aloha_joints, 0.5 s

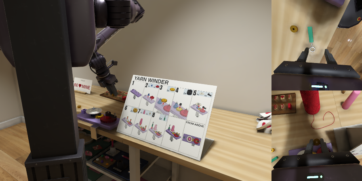R joints 98 24 -132 125 -78 -29 64, 366 -214 154, 30 -35 -89, -77 -63 0, 24. L joints 72 17 -103 61 -66 -7 15, 537 107 55, 0 0 -100, -87 50 0, 56. Torso joints 851. Base. Camera -717 -160 482, 95 -16 -28, -17 -99 -2
[1.258, 0.291, -1.792, 1.062, -1.151, -0.121, 0.256, 0.51, 1.717, 0.412, -2.311, 2.176, -1.356, -0.509, 1.109, 0.22, 0.851, 0.000, 0.000, 0.000]

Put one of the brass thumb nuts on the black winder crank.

[1.258, 0.288, -1.792, 1.059, -1.152, -0.120, 0.256, 0.51, 1.662, -0.095, -2.387, 2.159, -1.316, -0.431, 1.491, 0.14, 0.851, 0.000, 0.000, 0.000]
